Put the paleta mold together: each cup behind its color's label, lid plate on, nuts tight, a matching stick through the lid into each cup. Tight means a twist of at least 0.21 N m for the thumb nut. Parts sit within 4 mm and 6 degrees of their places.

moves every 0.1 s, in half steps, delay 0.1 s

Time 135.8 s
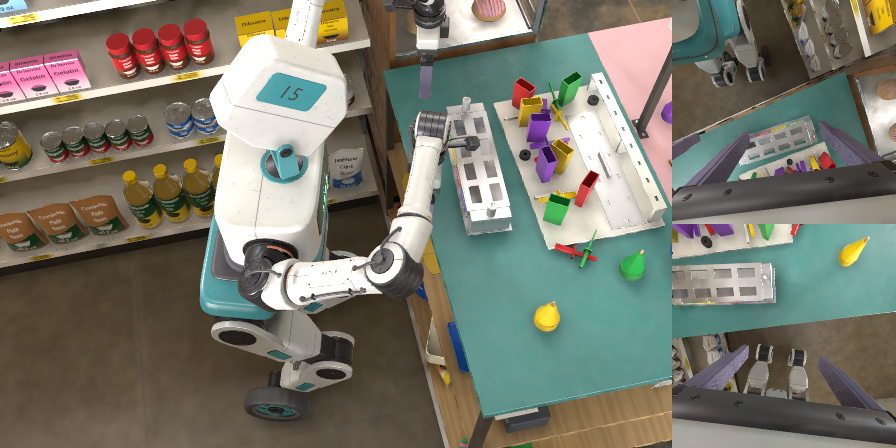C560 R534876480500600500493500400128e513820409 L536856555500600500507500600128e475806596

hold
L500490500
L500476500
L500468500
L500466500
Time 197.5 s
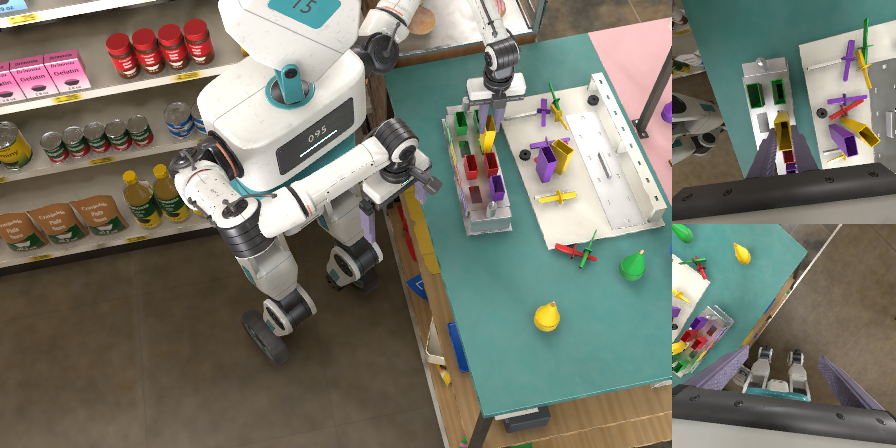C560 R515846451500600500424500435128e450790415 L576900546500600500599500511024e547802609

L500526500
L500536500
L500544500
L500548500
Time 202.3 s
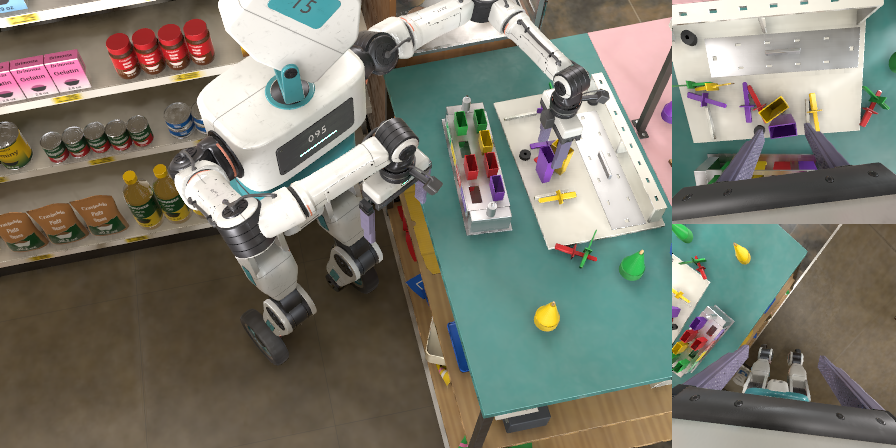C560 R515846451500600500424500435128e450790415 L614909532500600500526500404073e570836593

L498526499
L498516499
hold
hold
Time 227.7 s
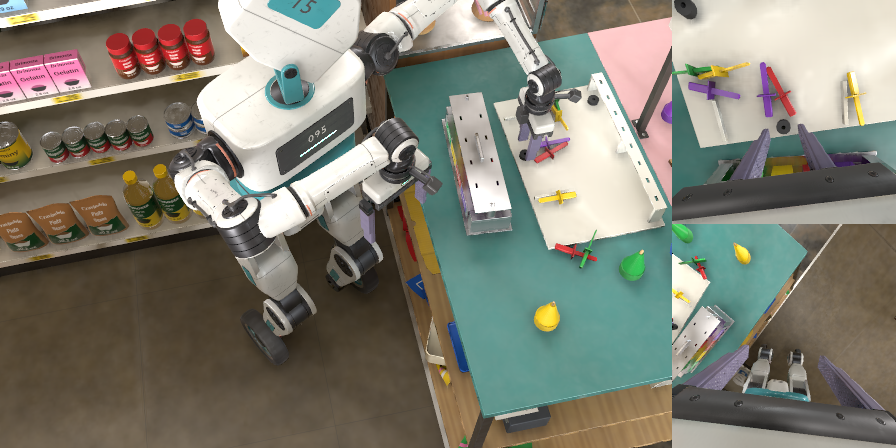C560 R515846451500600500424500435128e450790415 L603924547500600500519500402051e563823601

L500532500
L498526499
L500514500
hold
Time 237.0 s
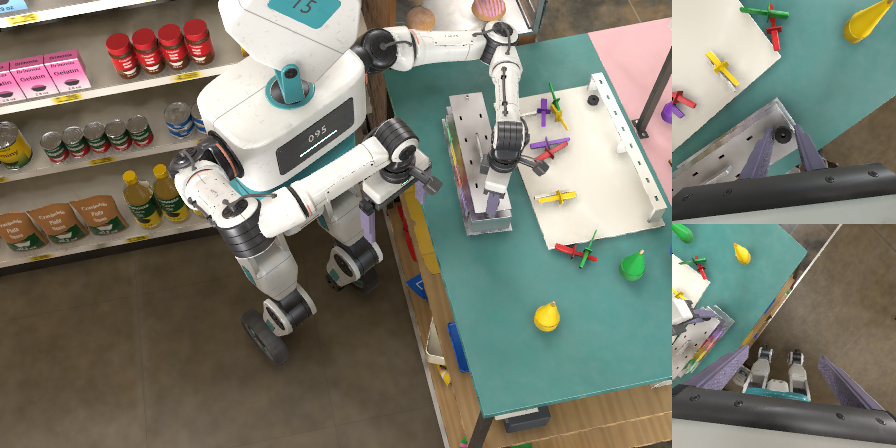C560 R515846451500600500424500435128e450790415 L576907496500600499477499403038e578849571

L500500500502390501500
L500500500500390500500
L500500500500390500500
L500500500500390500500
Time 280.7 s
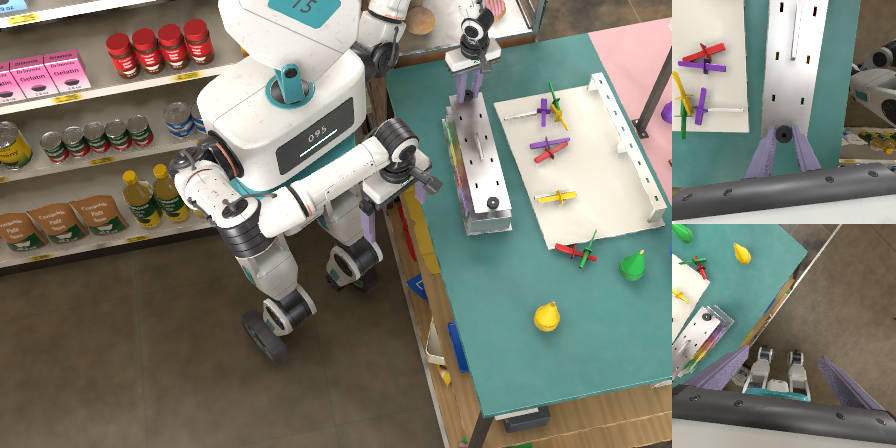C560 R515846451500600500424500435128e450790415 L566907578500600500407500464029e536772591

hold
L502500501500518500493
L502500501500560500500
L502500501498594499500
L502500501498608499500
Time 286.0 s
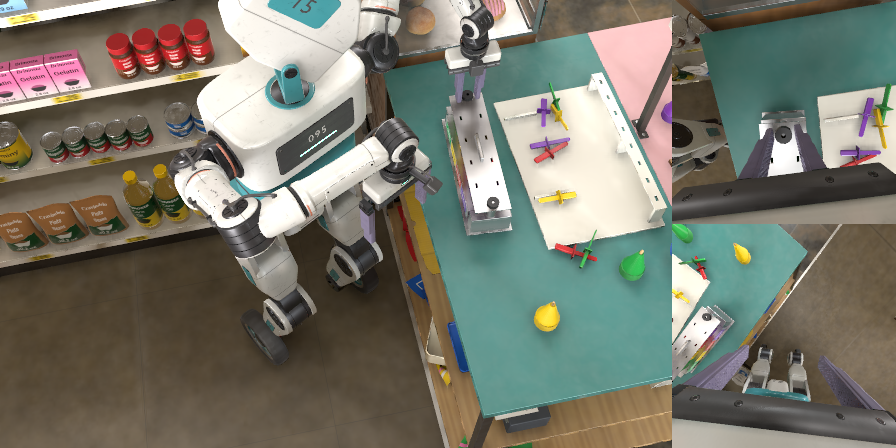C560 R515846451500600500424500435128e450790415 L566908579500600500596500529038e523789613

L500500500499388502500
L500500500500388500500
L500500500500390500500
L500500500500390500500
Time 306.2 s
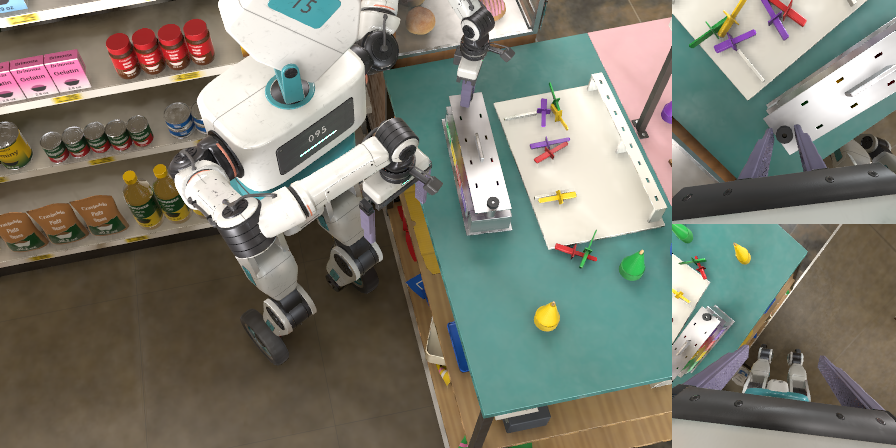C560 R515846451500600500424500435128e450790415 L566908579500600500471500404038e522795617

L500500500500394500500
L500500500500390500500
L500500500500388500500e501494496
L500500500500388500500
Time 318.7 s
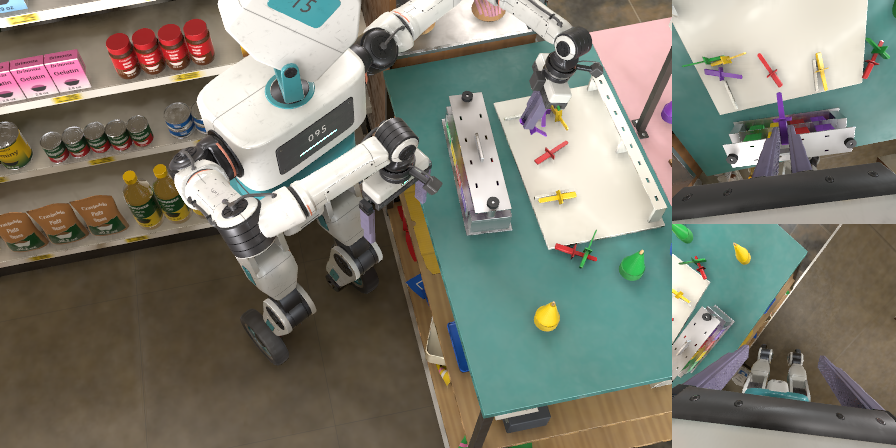C560 R515846451500600500424500435128e450789415 L596888541470595496512499401015e565827599

L457482457495502543500
L462488465498500535500e521516465
L466488467498500533500e521496467
L463486457495500536500e519490466
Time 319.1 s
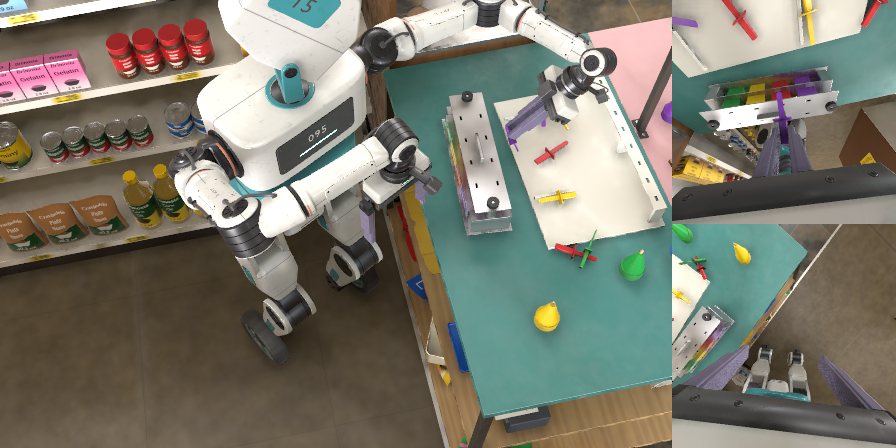C560 R515846451500600500424500435128e450790415 L585883530437578493511500401015e573836587

L446484437495500544500e523500453
L435490426497500545500e520516450
L443514432498500529500e514520460
L459534450
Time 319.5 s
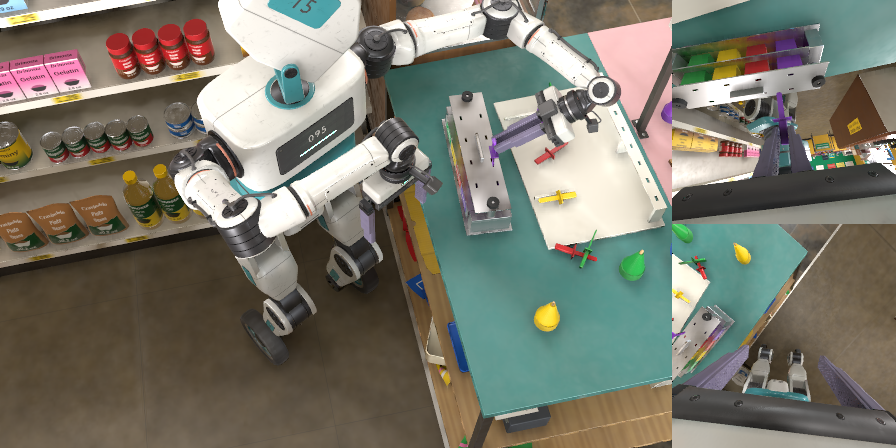C560 R515846451500600500424500435128e450790415 L574880517416554491511500401015e578836577

L478538475499498502500
L494532492
hold
hold
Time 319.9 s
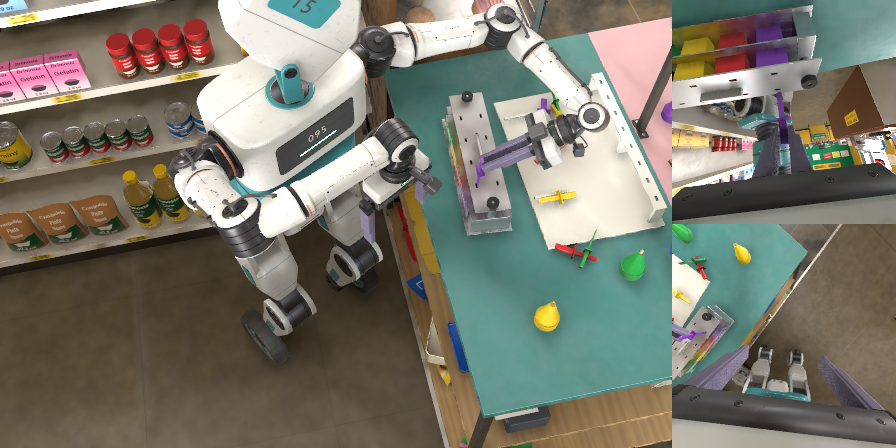C560 R515846451500600500424500435128e450790415 L568887510414550490511500401015e579839574

L500500500
hold
hold
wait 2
L499504502
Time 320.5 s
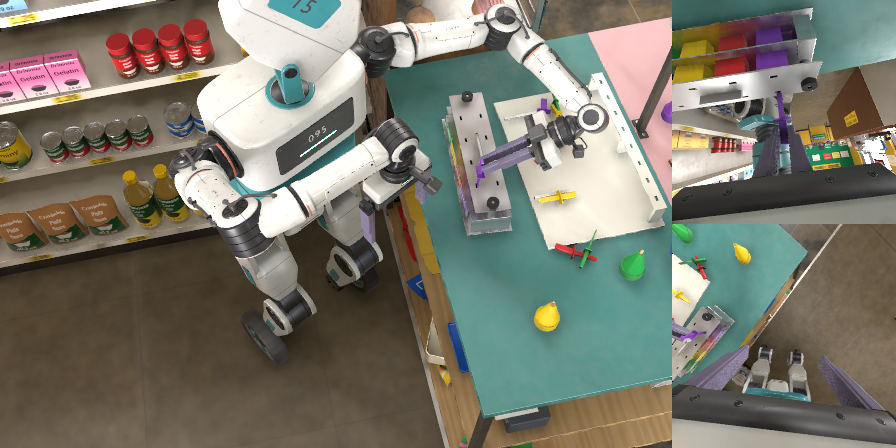C560 R515846451500600500424500435128e450790415 L568887510414550490511500401015e579839574

L497510503500498500500
L497520503
L499532502
L500544500
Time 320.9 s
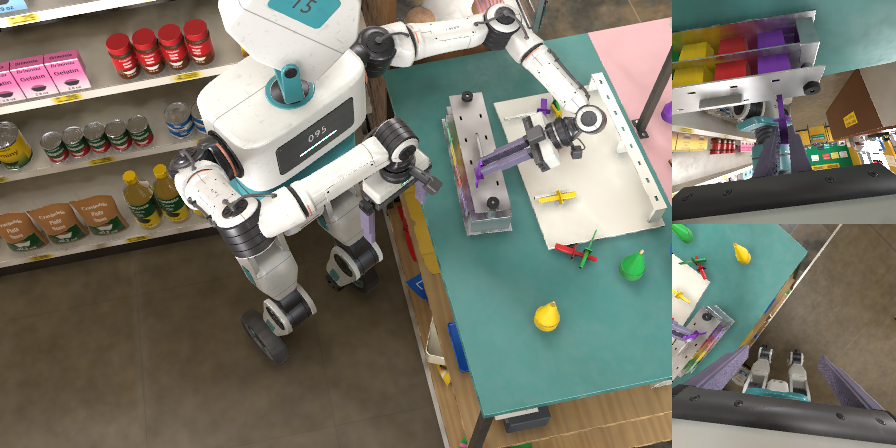C560 R515846451500600500424500435128e450790415 L567891511414550489512500401015e579840574

L500552500
L500548500501500498500
L500536500
L500520500
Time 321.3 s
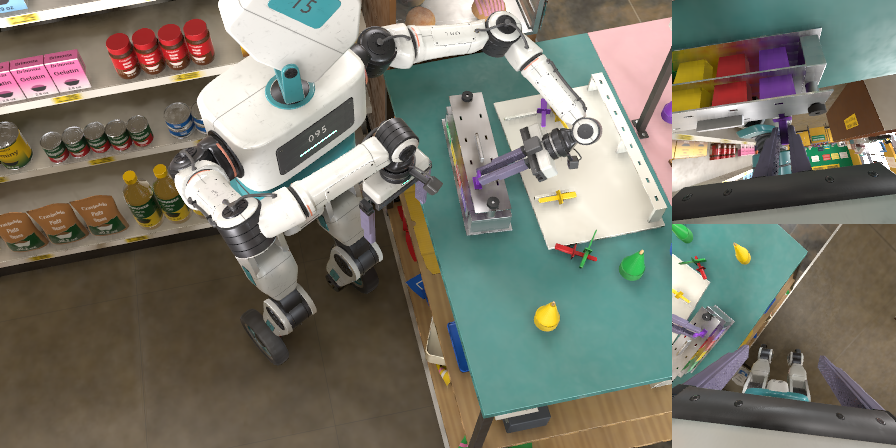C560 R515846451500600500424500435128e450790415 L568901511414550490512500401015e579843572

hold
hold
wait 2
L500500500500500500515
hold
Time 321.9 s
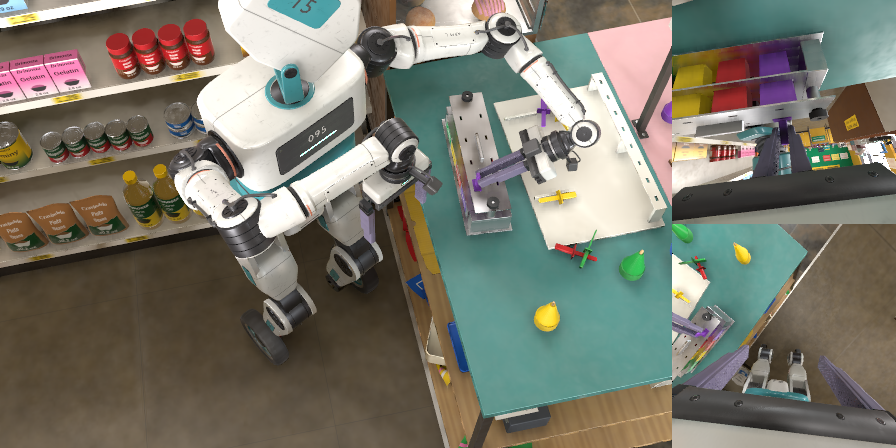C560 R515846451500600500424500435128e450790415 L567903511414550490512500401015e579844572

hold
hold
hold
hold
Le503490497
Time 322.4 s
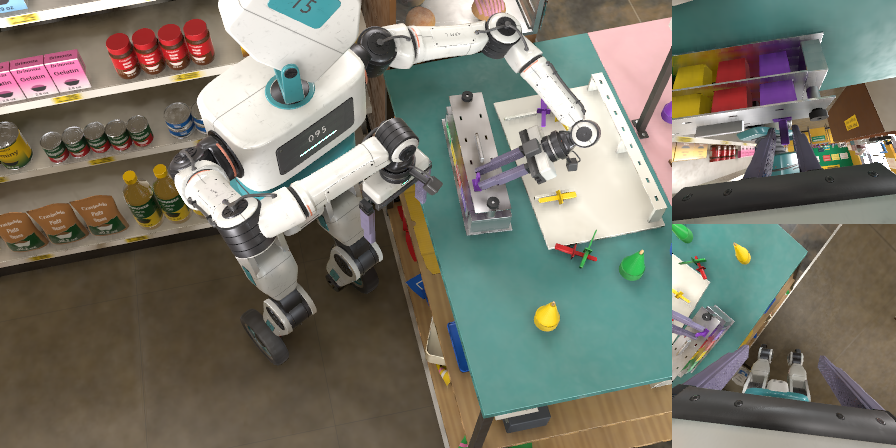C560 R515846451500600500424500435128e450790415 L567903511414550490512500401030e579844572

Le503484497
Le506480494
Le504480495
Le504480493
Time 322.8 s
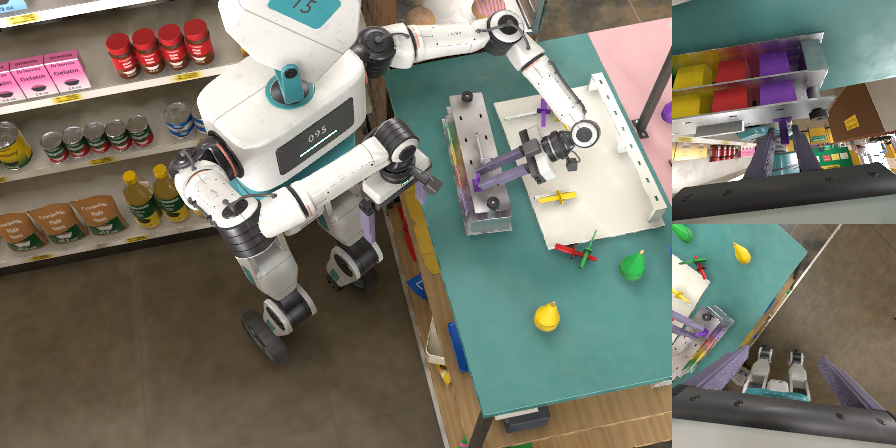C560 R515846451500600500424500435128e450790415 L567903511414550490512500401030e580841571

Le505476491
hold
Le505484491
L500500500
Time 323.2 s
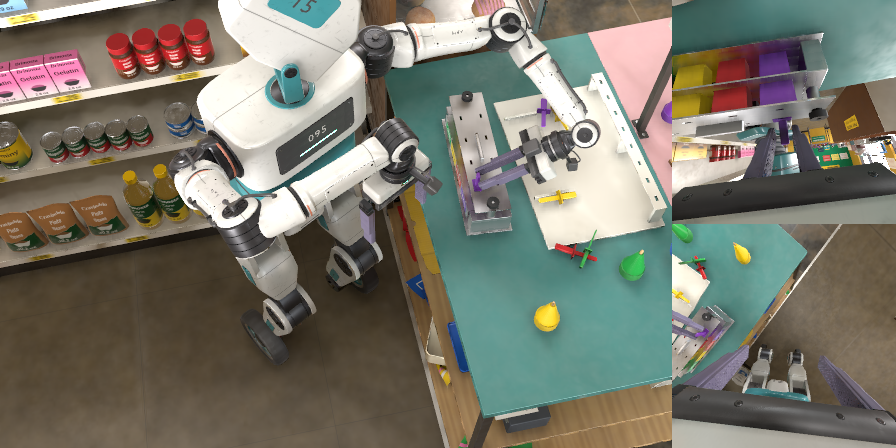C560 R515846451500600500424500435128e450790415 L567903511414550490512500401030e580837570

hold
hold
L508486500
L518470503501500498500
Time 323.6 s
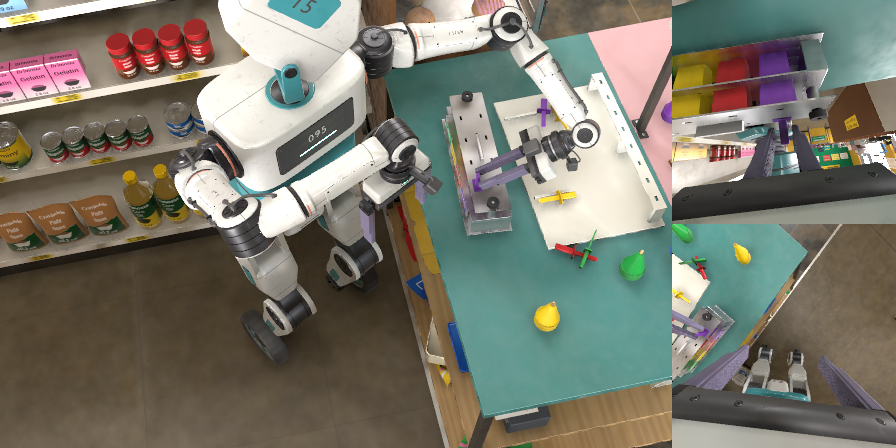C560 R515846451500600500424500435128e450790415 L568902511414550490512500401030e581835569

L534462512505500491500
L546464520512502483508
L549486530521500465500
L547512537531498447500e490466533
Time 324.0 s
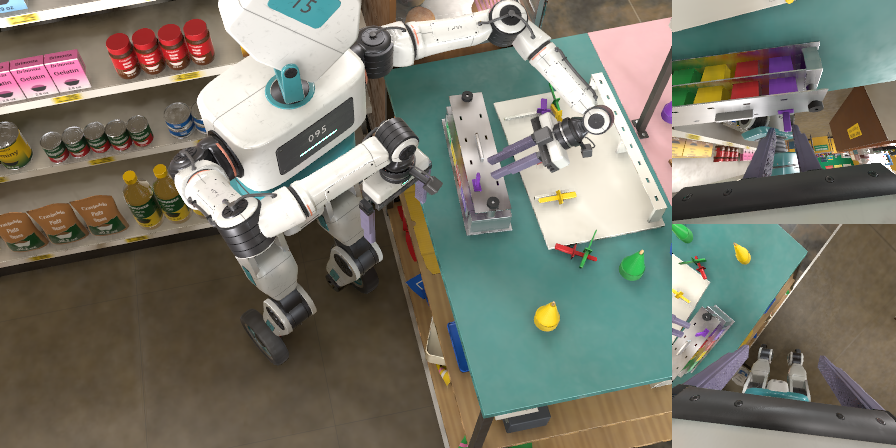C560 R515846451500600500424500435128e450790415 L576895514420560494512505401030e581832570

L544524541534498437500e486468538
L545526539533496435500
L547526537530494436500
L548524536526492435500
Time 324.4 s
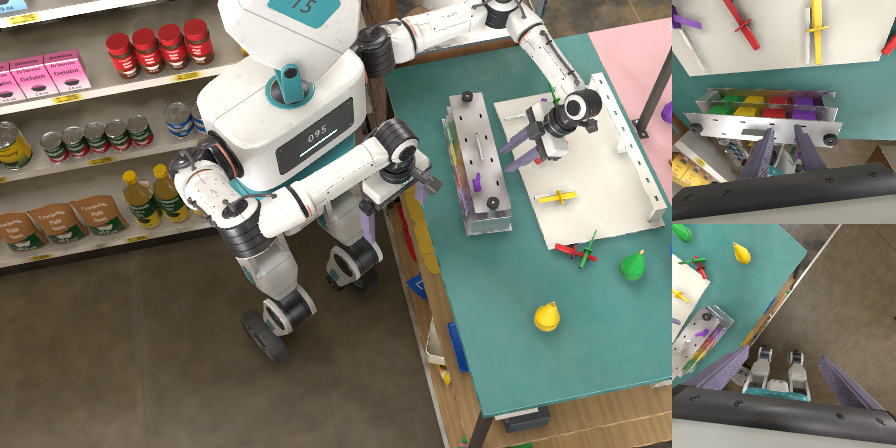C560 R515846451500600500424500435128e450790415 L586900523456589511522522405038e578826578

L547524537523492432500
L547522537521492431500
L548520536517490430500
L548518534515490429500
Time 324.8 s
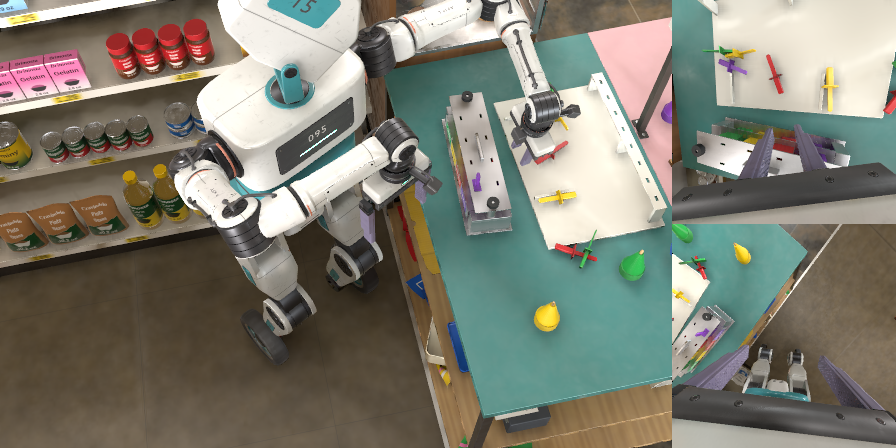C560 R515846451500600500424500435128e450790415 L596905531505597525539521411038e575827585

L548518536512492428500
L550520536508494431500
L549532538504498453500
L547546539501500475500
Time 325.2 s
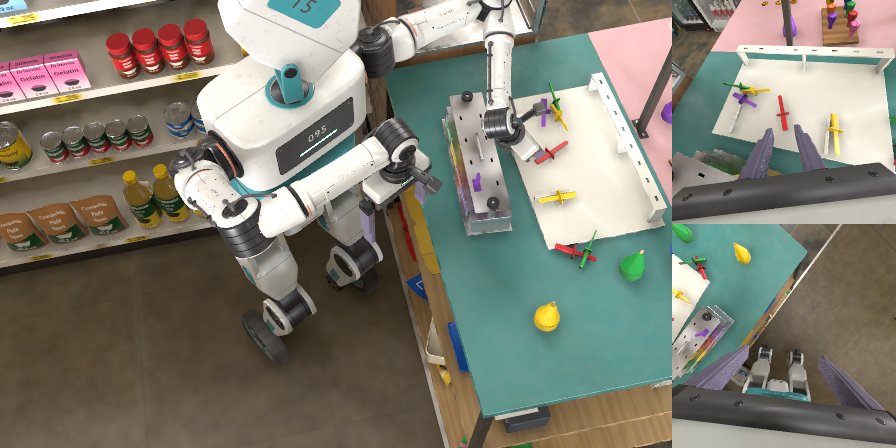C560 R515846451500600500424500435128e450790415 L607910539550580534551504414038e574830587

L534546531499500489500
L518534516
L507518504500500500500
hold
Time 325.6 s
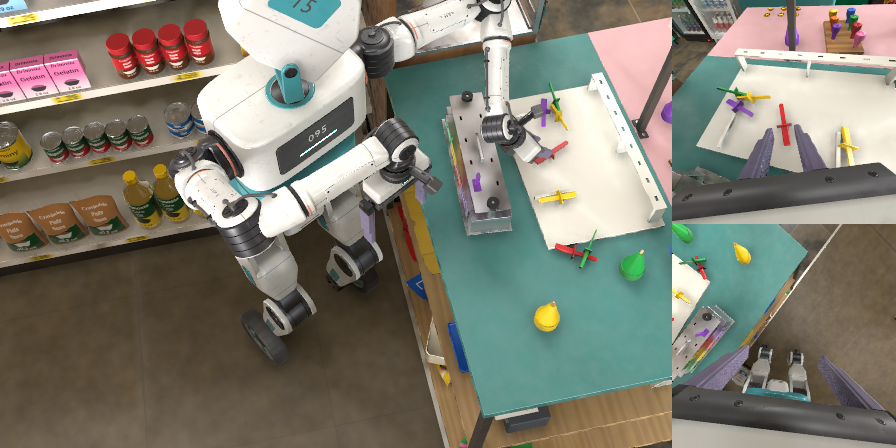C560 R515846451500600500424500435128e450790415 L613918544555576533551500414038e573832588

hold
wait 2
L502506499504496493500
L504514499506494487500
L508526502505496491500
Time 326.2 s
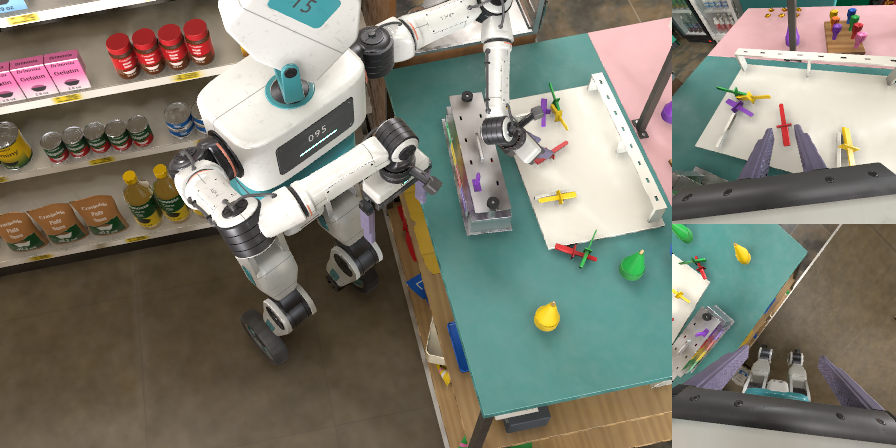C560 R515846451500600500424500435128e450790415 L613919544556575535552500415038e574832586

L511532505
L510534507
L508532507
L509528505
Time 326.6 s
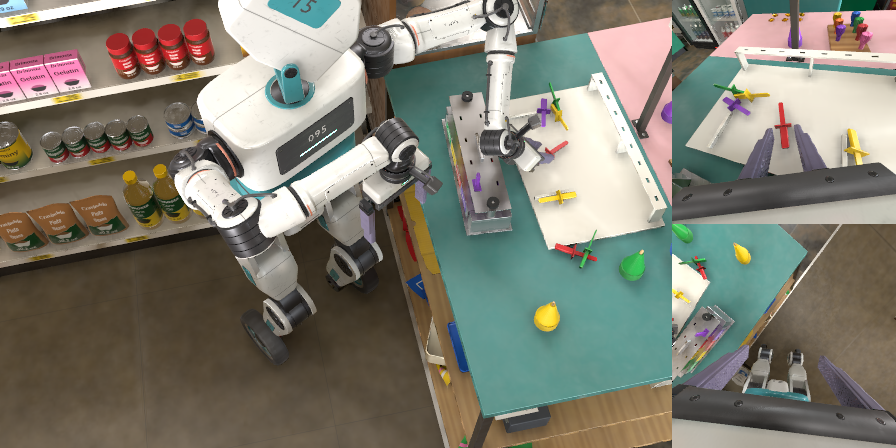C560 R515846451500600500424500435128e450790415 L615926545559572538554500416038e577834581

L507522504500500500500
hold
L500504500
L500500500500500500472
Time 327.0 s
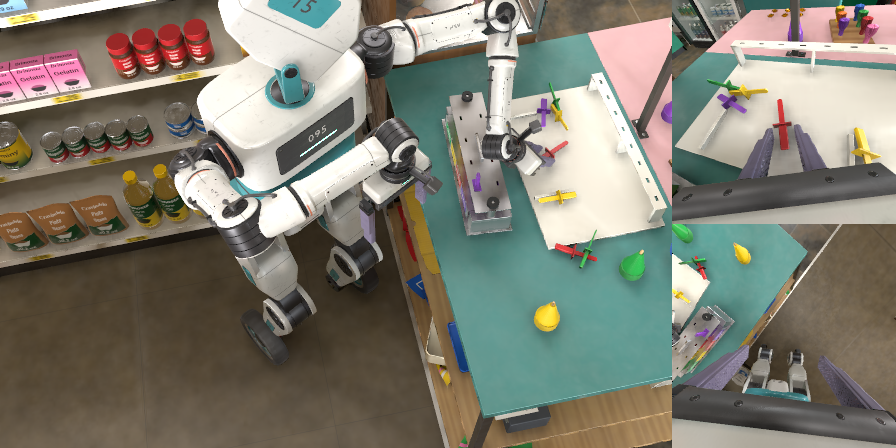C560 R515846451500600500424500435128e450790415 L617930546559571538554500416038e577835579

L500500500
hold
hold
hold
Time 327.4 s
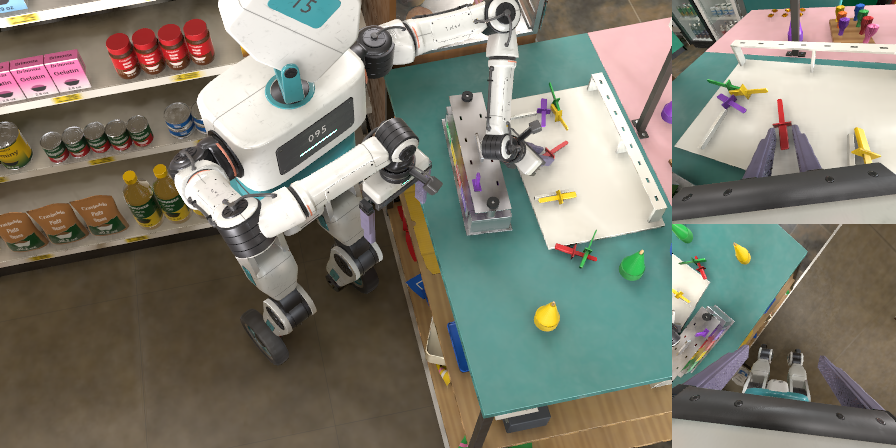C560 R515846451500600500424500435128e450790415 L617930546559571538554500416019e577835579

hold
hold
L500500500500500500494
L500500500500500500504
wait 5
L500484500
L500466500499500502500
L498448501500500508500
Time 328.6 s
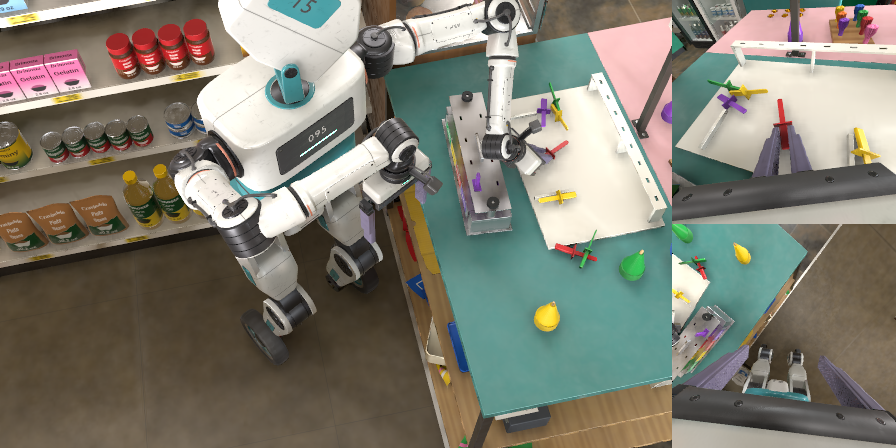C560 R515846451500600500424500435128e450790415 L617929546559571538554500416015e577835580

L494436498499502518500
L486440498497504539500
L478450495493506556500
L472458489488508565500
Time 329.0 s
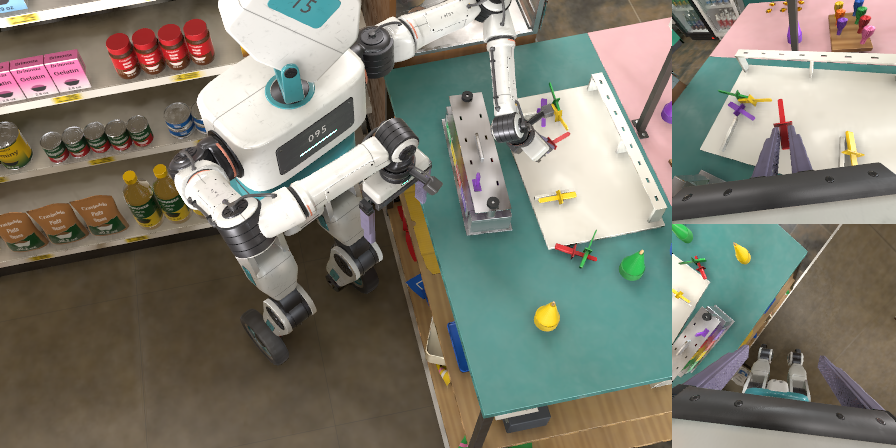C560 R515846451500600500424500435128e450790415 L615916546547581536552507415016e572832589

L465460485485510569500
L459458483483510570500
L457458483481510569500
L454458480478512566500
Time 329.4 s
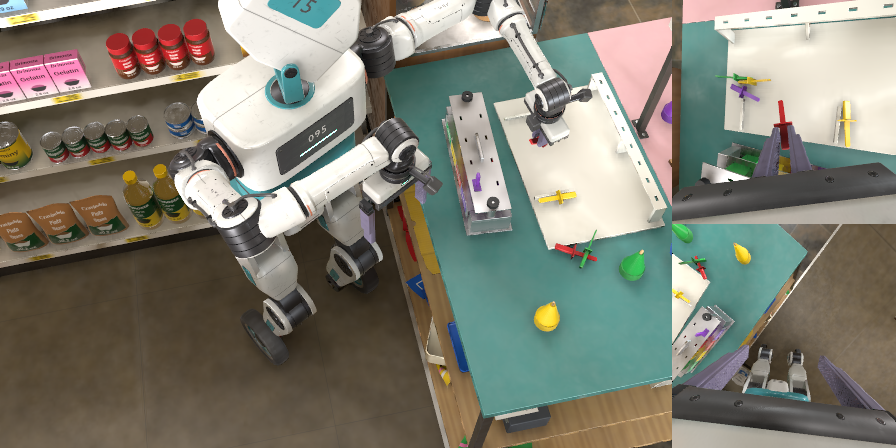C560 R515846451500600500424500435128e450790415 L608907543502597524538522410015e571830592

L451458477474512565500
L449458476472510565500
L449458474468510563500
L446456473467508561500
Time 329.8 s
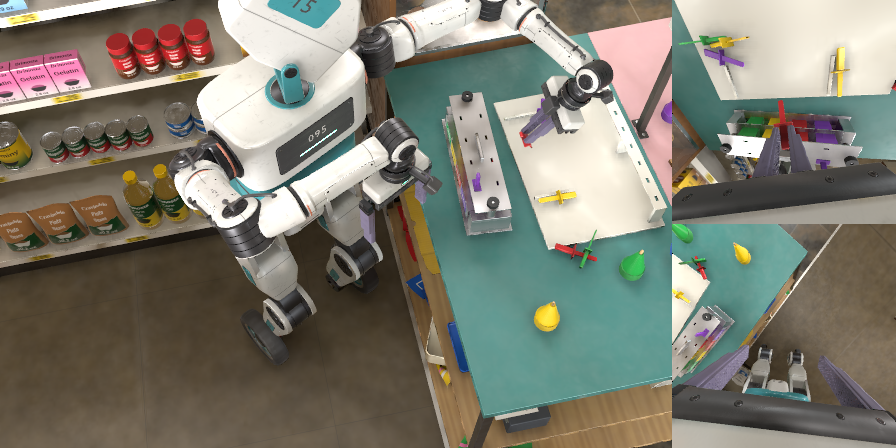C560 R515846451500600500424500435128e450790415 L597897538455589507520518404015e575829586

L442454470468504555500
L440458469478502539500
L442470472488502519500
L460496481496502507500
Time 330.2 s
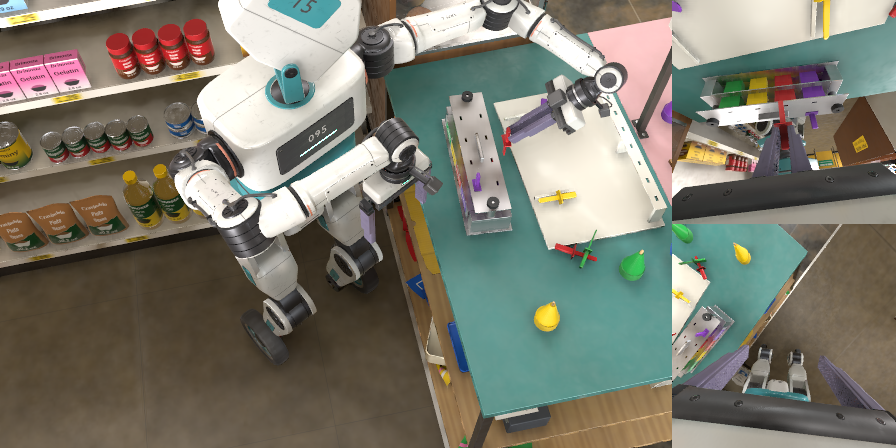C560 R515846451500600500424500435128e450790415 L585888532424565492512502401015e577830581

L482518490499500504500e502498501
L495518496
hold
hold
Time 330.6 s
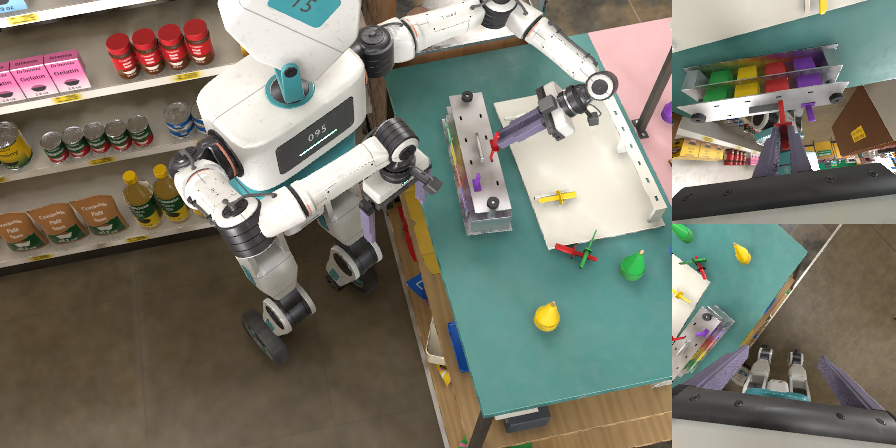C560 R515846451500600500424500435128e450789415 L579889529421561491511500401015e576830582

hold
hold
hold
hold
L501502502500498494500
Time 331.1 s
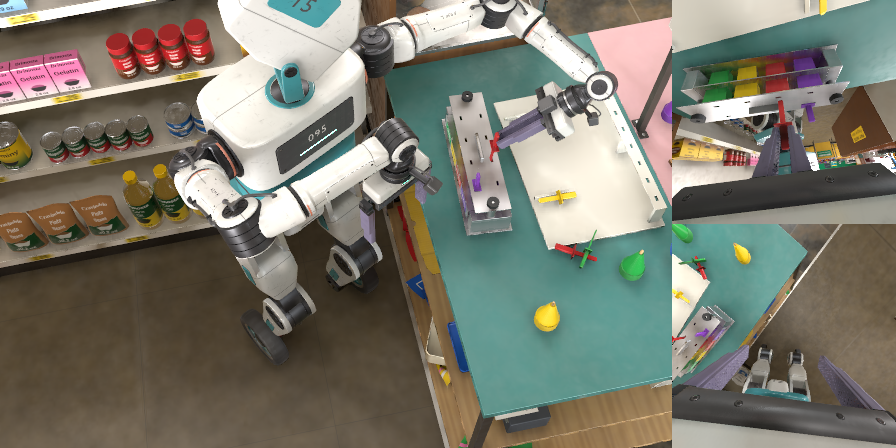C560 R515846451500600500424500435128e450789415 L579889529422562492511500401015e576830582

L501504504500496487500
L501506504
L499512502
L502528501
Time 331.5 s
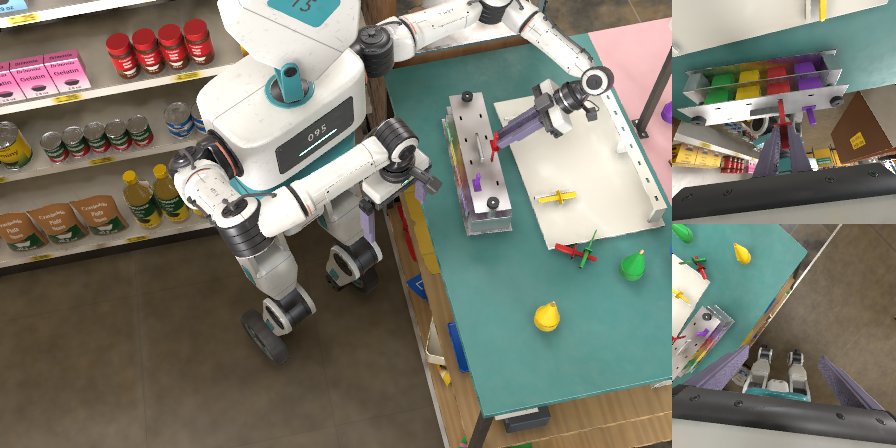C560 R515846451500600500424500435128e450789415 L579890530426566490513499401015e575830585

L502538501501500498500
L500546500
L498548499
L500542500
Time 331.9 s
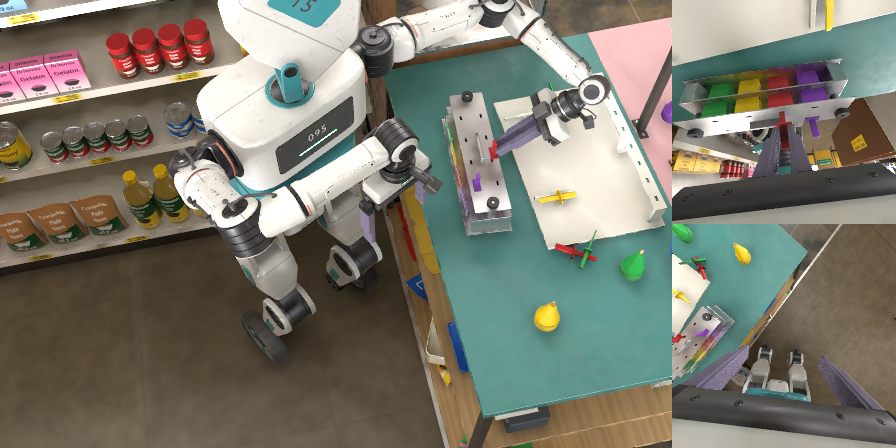C560 R515846451500600500424500435128e450789415 L579899530426566490513500401015e575831584

L502532501
L500516500
hold
hold
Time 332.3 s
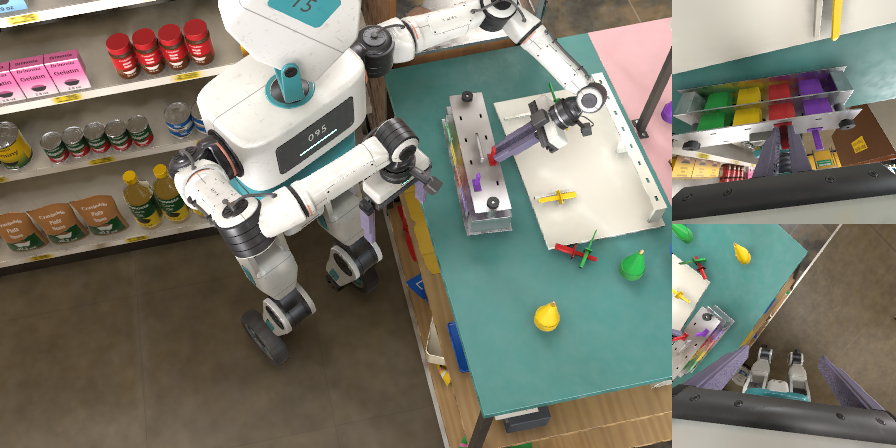C560 R515846451500600500424500435128e450789415 L579904530426566490513500401015e576833582

hold
hold
L500500500500500500515
hold
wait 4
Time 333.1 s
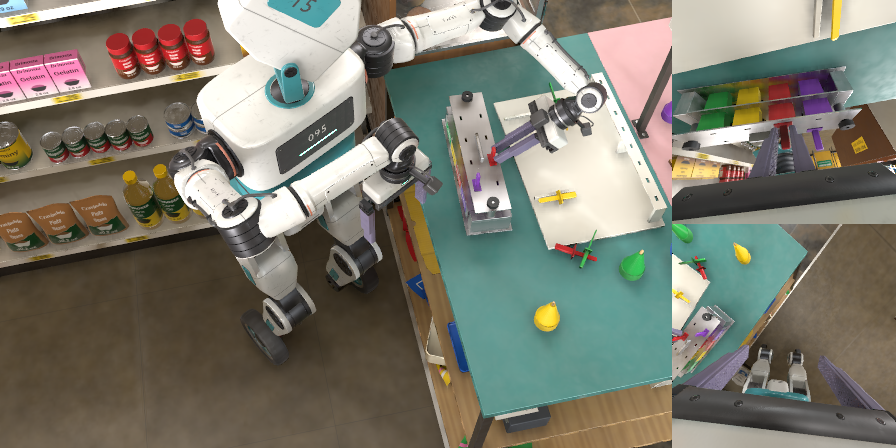C560 R515846451500600500424500435128e450789415 L579904530426567490513500401030e576833582

hold
hold
L508484500
L519466500
L531456487498502493500
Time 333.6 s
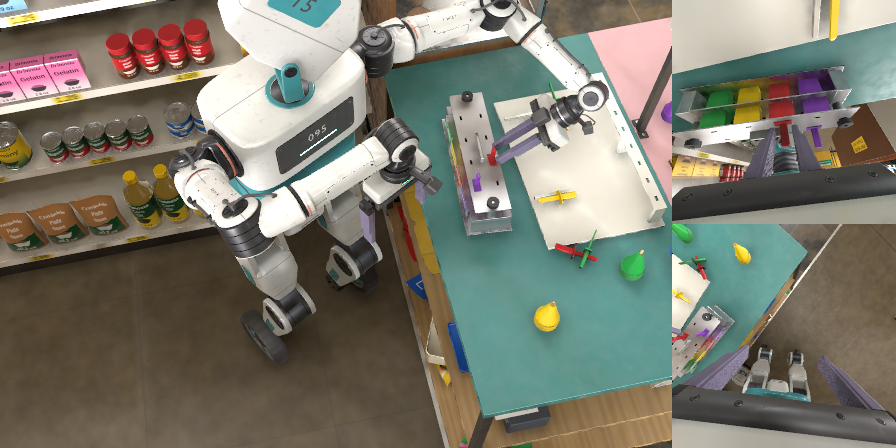C560 R515846451500600500424500435128e450789415 L581902530426567490513500401030e576833582

L541458469495504484508
Re499500502 L546484447489504461500e500480500
L546514432483508440500
L544526430482512430500
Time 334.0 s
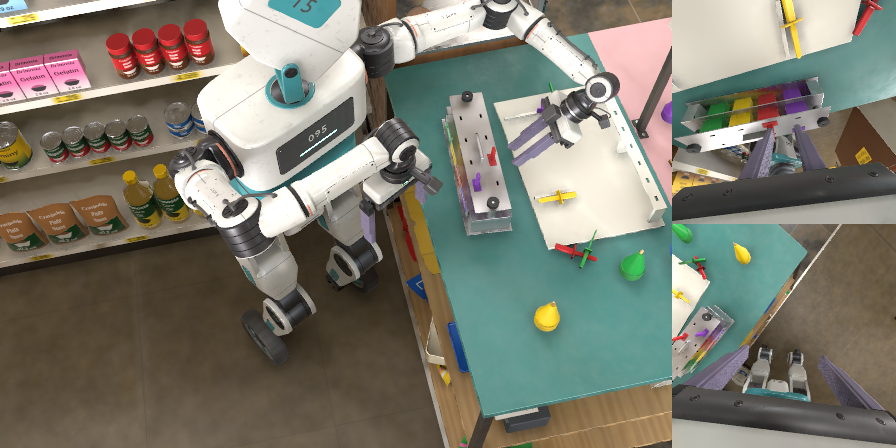C560 R515846451500600500424500435128e450789415 L590897521442580488509491401038e577830581

L544528432485512426500
L544528432487512425500
L543526434491514426500
L543524436496514425500
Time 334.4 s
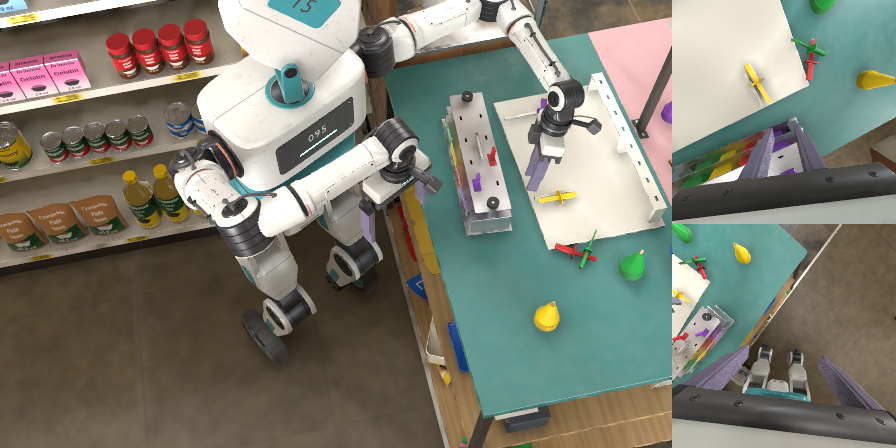C560 R515846451500600500424500435128e450789415 L600903506492598482490481402038e574829586

L543524436500514425500
L543526434504514426500e524500442
L544526430505512430500
L541536427505508451500
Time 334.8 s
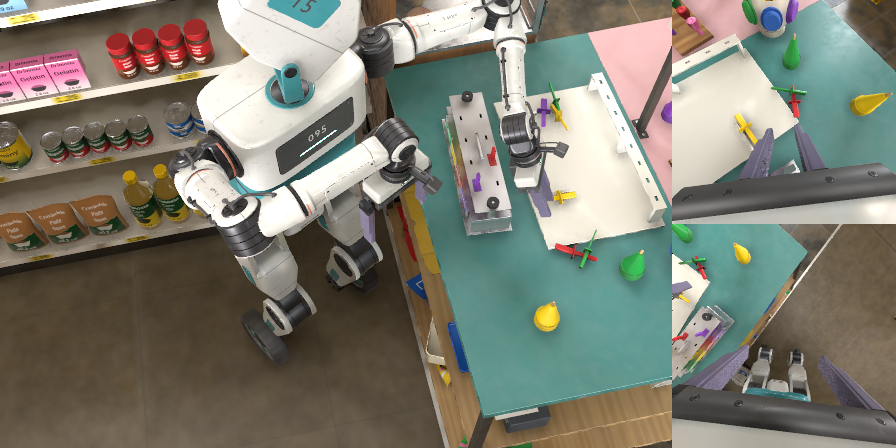C560 R515846451500600500424500435128e450789415 L609908491543588481471493405038e578829579

L536548431503504476500
L528546456
L519538485
L511522499
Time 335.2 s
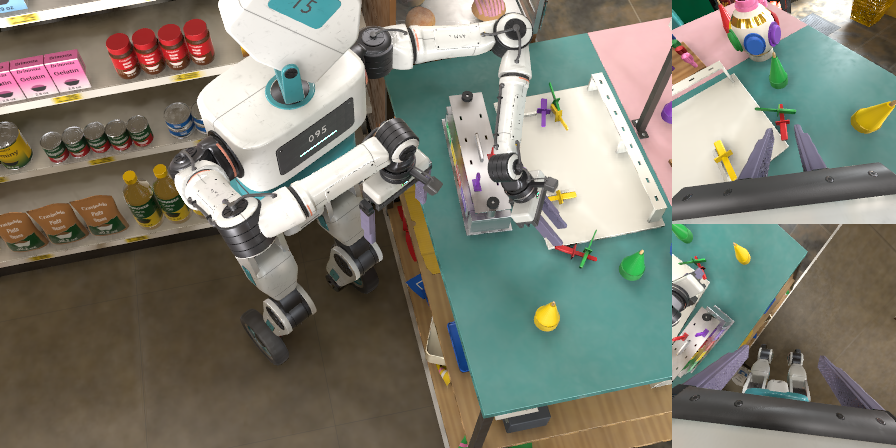C560 R515846451500600500424500435128e450789416 L615917478557580480467500405038e583833561

hold
hold
hold
hold
L506516502
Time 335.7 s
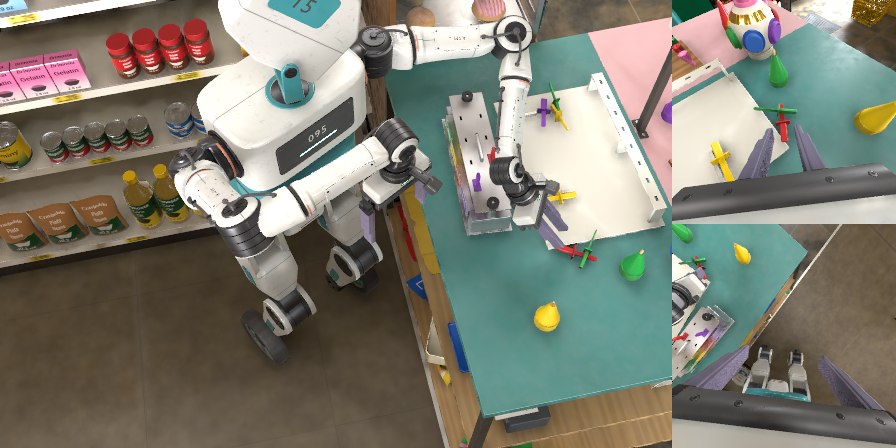C560 R515846451500600500424500435128e450789415 L616919478557580480467500405038e583834560

L510532501
L511540499499500498500
L512538495
L511534497500500500500
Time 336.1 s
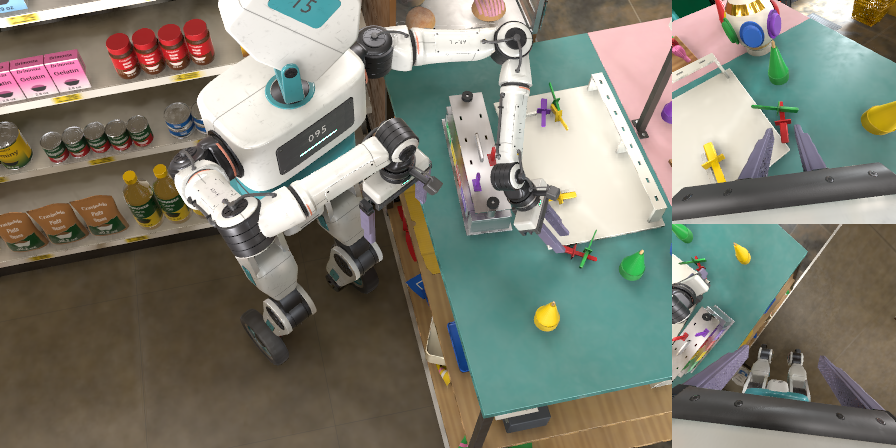C560 R515846451500600500424500435128e450789415 L618926478558579480468500405038e583836558

L509528497
L504516499
L500504500
hold
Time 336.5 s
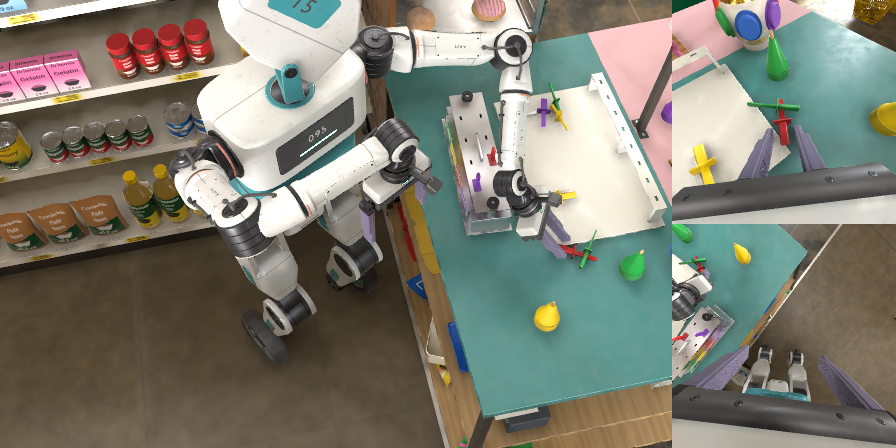C560 R515846451500600500424500435128e450789415 L620931478557579480467500405038e583839556

L500500500500500500472
hold
hold
hold
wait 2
